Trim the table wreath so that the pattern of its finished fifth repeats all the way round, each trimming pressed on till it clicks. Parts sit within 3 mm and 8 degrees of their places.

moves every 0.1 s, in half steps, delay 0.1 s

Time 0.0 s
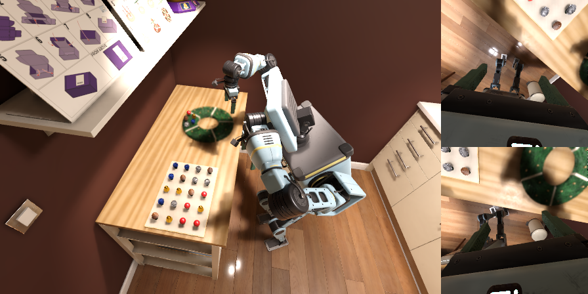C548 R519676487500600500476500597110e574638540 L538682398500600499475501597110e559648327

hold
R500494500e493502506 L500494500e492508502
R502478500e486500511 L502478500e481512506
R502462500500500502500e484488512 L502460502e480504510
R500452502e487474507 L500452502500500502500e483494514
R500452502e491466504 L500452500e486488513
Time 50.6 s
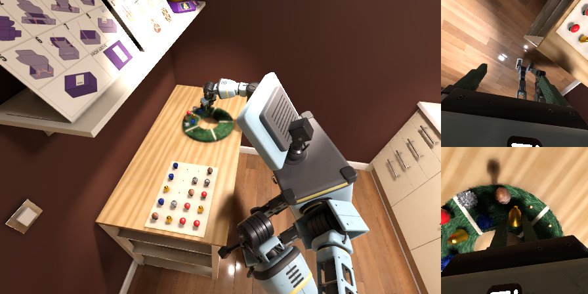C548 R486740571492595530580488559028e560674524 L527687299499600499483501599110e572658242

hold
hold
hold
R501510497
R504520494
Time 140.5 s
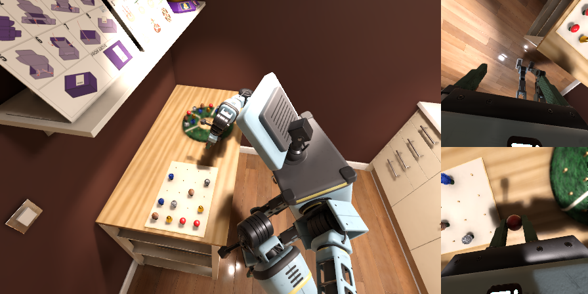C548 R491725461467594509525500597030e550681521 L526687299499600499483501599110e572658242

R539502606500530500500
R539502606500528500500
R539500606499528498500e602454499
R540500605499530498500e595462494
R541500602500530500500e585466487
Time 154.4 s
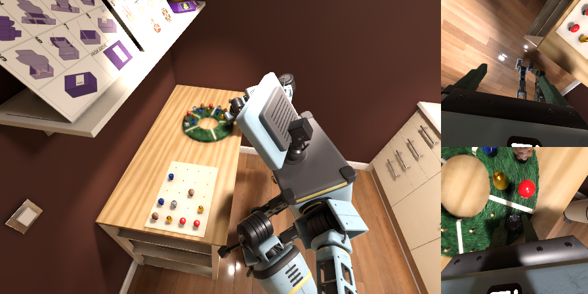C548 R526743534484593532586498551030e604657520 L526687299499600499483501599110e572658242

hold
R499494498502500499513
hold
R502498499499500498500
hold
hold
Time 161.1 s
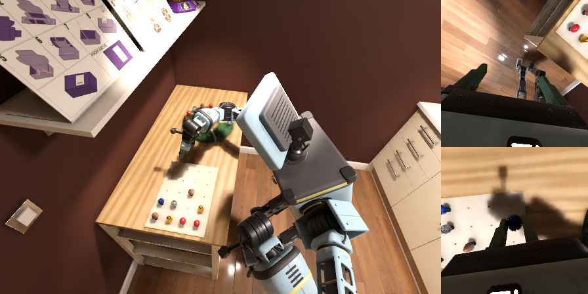C548 R454726444466594502506500600030e520692501 L526687299499600499483501599110e572658242

R561502593501526497500
R561502593499526498500
R561500593500526500500
R561500593500526500500
R561502593499526498500
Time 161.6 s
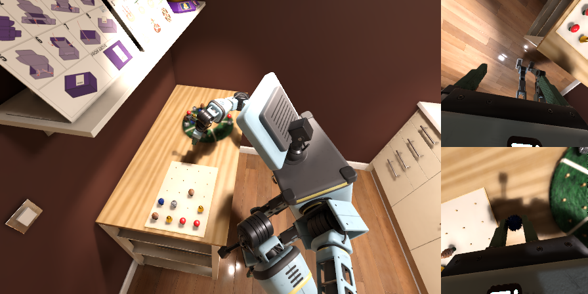C548 R471726469467594510530500595030e542685518 L526687299499600499483501599110e572658242

R561502593499526498500
R561502593500528500500
R561502593500528500500
R561500593500526500500e597450506
R561500593500526500500
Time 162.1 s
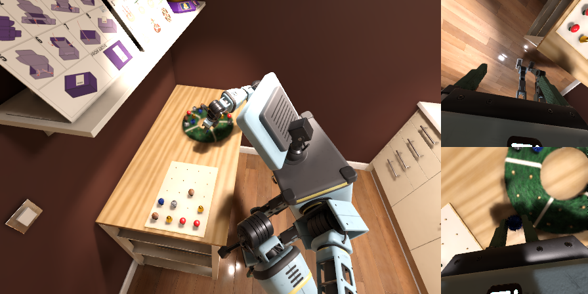C548 R487726494471594518553500585030e568670525 L526687299499600499483501599110e572658242

R561502593499526498500
R561502593499526498500
R561502593500526500500
R559506589500526500500e564476484
R550522574500522500500e546490489
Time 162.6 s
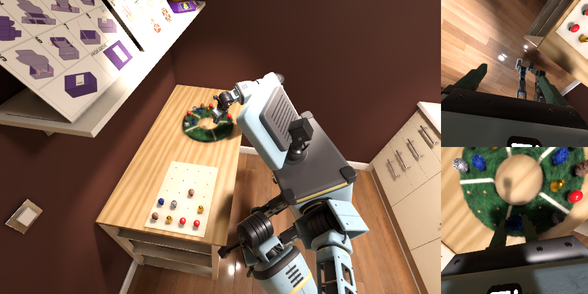C548 R504726519476594525572500570030e591659523 L526687299499600499483501599110e572658242

R537536558500516500500
R522544536500508500500
R511542517500504500500
R504526503
hold
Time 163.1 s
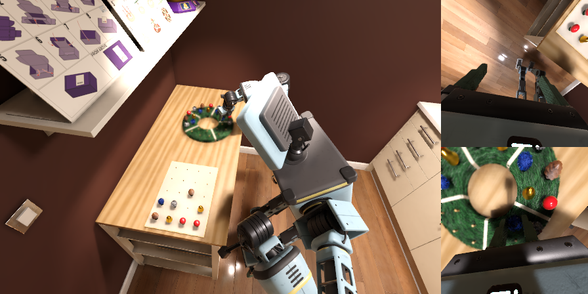C548 R513735533479594527580500560030e597657522 L526687299499600499483501599110e572658242

R500500500
hold
hold
hold
R500514500504500498500
R500526500505500496500
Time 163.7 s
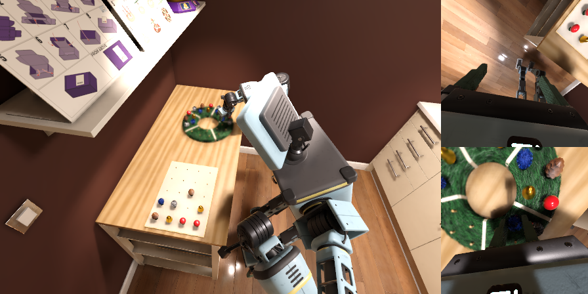C548 R513736533479594528580500560030e596657522 L526687299499600499483501599110e572658242

R499528498
R497524499502500499500
R500522500
R501522502
R499526503
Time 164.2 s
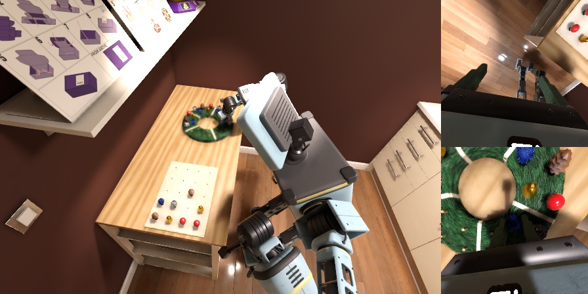C548 R513742533481593530580497560030e593658523 L527687299499600499483501599110e572658242

R496516502
R497516504
hold
R498506501e501508502
R500496500
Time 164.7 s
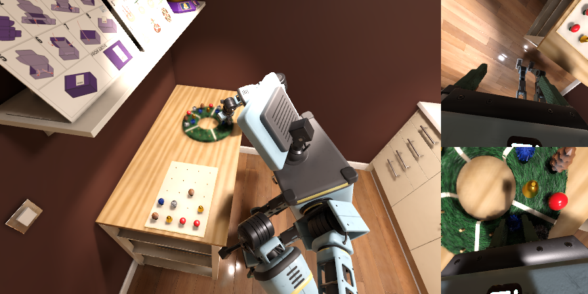C548 R513744533480593530580498560030e592658523 L527687298499600499483501599110e572658242

R500494500
hold
hold
R498494501500500500512
hold
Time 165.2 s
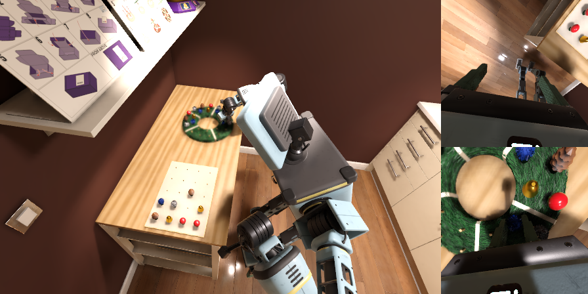C548 R513744533481594529580498560030e593659523 L526687299499600499483501599110e572658242

hold
hold
hold
hold
R502486499
R502462499
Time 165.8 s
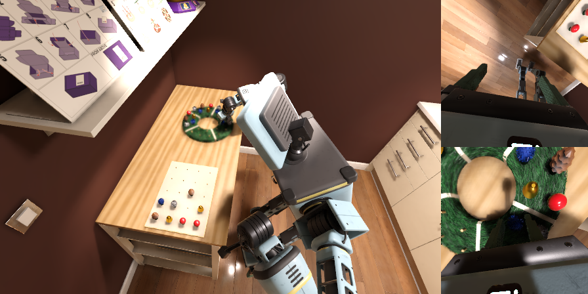C548 R513743533481594529580498560042e593659523 L526687299499600499483501599110e572658242

R499444494500500500513
R496436482500496500500
R487444460500488500500e508498498
R479462435500482500500e495508503
R471480414500476500500e477512507
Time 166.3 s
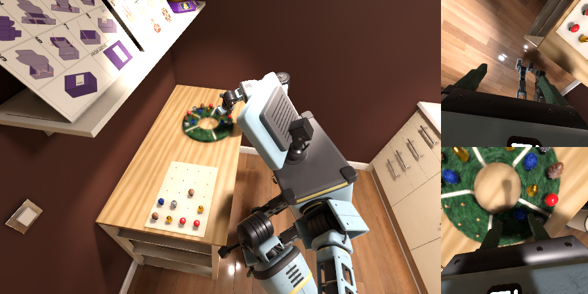C548 R511728527479594528576498564055e596656522 L527687299499600499483501599110e572658242

R467492400500472500500e463514511
R466498394500470500500e449522514
R466502394500470500500
R465500392500468500500
R465500392497468499500
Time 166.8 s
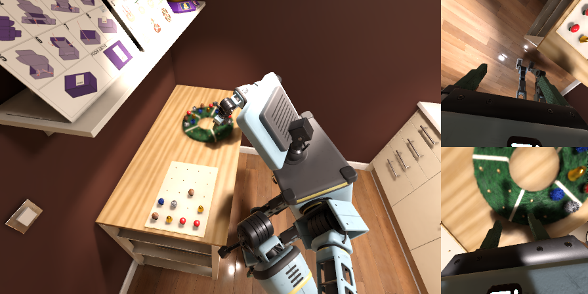C548 R502727499473594522557497582055e585661524 L526687299499600499483501599110e572658242

R465500392497470499500
R466500394500470500500
R466500394500470500500
R465498392500470500500
R465498392500468500500
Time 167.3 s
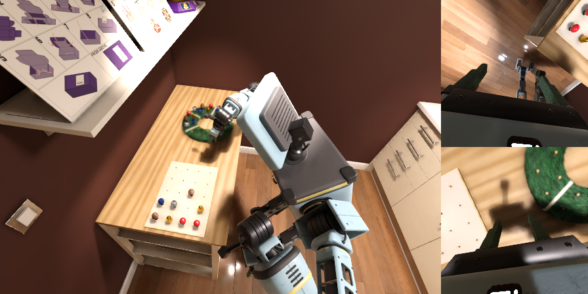C548 R493727470468594512532498595055e561674525 L527687299499600499483501599110e572658242

R465500392500468500500e392558457
R467500392498470501500
R467498392498470501500
R468500393500470500500
R466500394500470500500
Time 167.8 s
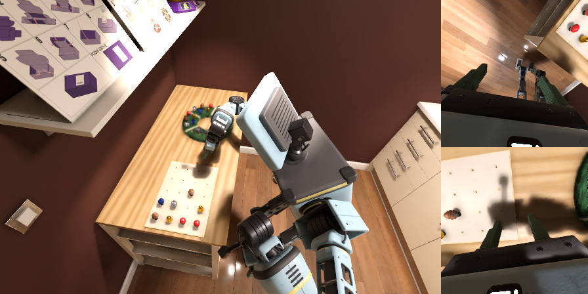C548 R484727441466594502503499600055e532690512 L526687299499600499483501599110e572658242

R465500392500470500500
R467500392500470500500
R468502393498470501500
R468506393498470501500
R468514398498470501500
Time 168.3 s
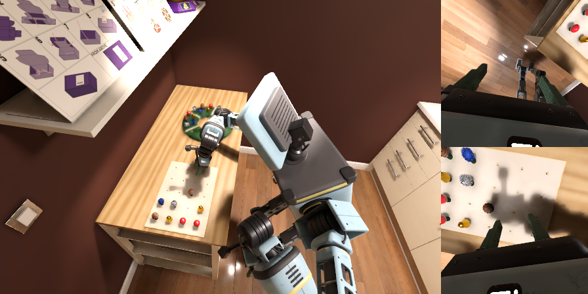C548 R475727412467594492476500597055e511697490 L526687299499600499483501599110e572658242

R471526405498472501500
R478536428499480503500
R486540458500488500500
R494532483500494500500
R497516495
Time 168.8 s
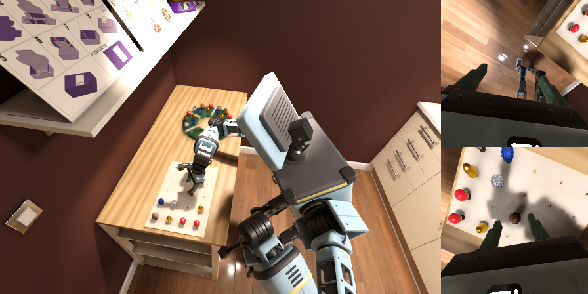C548 R469735393469594486458500591055e503701473 L526687299499600499483501599110e572658242

hold
hold
hold
R501518502
R501538502
R500550500
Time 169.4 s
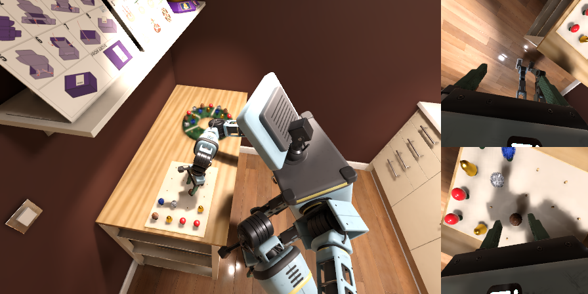C548 R469739392469594486457500590055e504703473 L527687299499600499483501599110e572658242

R498550501
R500540500
R500526500498500501460
R500512500500500500460
R500506500500500500460
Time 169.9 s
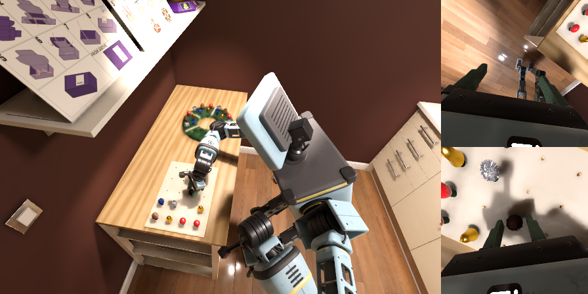C548 R469749393469594485457500590040e506708474 L526687299499600499483501599110e572658242

R499502498500500500467
R500502500
hold
R500498500
R500476500
R501450502
R504424507500502500500
